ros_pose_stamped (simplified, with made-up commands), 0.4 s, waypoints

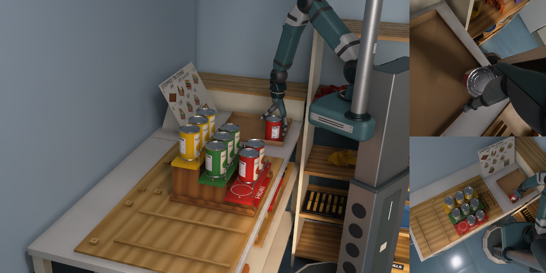R 481 7 95, 47 38 -80, -62 -50 -60, 96, tips 17 11 127, 24 131 110, 4 135 117. Base. Camera -896 1641 969, 68 -61 -41, -67 -75 1
pose: {position: {x: 0.4808, y: 0.0070, z: 0.0946}, orientation: {x: -0.856, y: 0.409, z: -0.137, w: 0.286}}
gripper: {position: 0.0960}
thumb: {thumb_x: 0.0175, thumb_y: 0.0106, thumb_z: 0.1273}
index: {index_x: 0.0240, index_y: 0.1309, index_z: 0.1099}
middle: {middle_x: 0.0045, middle_y: 0.1354, middle_z: 0.1169}
base: {forward: 0.0000, left: 0.0000, turn_left: 0.000}

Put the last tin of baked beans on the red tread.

pose: {position: {x: 0.4810, y: 0.0071, z: 0.0947}, orientation: {x: -0.856, y: 0.409, z: -0.137, w: 0.286}}
gripper: {position: 0.0740}
thumb: {thumb_x: 0.0228, thumb_y: 0.0552, thumb_z: 0.1211}
index: {index_x: 0.0221, index_y: 0.1159, index_z: 0.1195}
middle: {middle_x: 0.0045, middle_y: 0.1338, middle_z: 0.1176}
